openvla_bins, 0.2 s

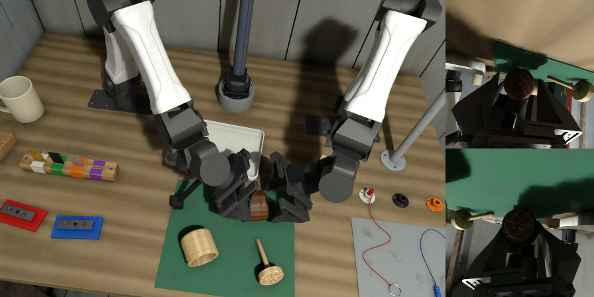R 46 127 777, 76 45 47, -12 -62 77, 64. L 112 124 790, -80 40 44, 8 81 -58, 75. Camera 741, 5 -58 -81

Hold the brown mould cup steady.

128 128 128 128 128 128 201 117 127 128 129 130 128 255
